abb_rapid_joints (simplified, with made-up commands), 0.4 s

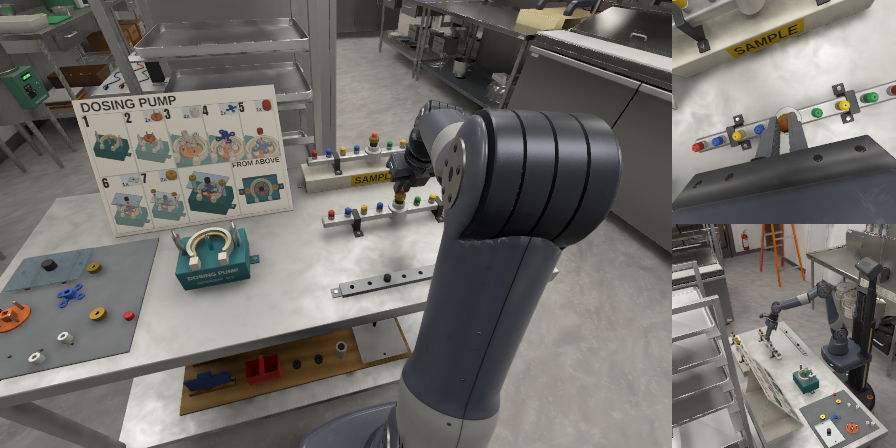R joints 21 24 78 10 56 155, 562 -161 106, 40 0 -92, -1 -100 -1, 14. Torso joints 372. Base. Camera 21 134 543, 71 -17 -69, -23 -97 0
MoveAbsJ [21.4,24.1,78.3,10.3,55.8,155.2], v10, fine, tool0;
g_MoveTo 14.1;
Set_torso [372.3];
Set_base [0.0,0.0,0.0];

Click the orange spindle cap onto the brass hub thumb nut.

MoveAbsJ [21.4,24.9,79.8,10.4,53.8,154.9], v30, fine, tool0;
g_MoveTo 0.3;
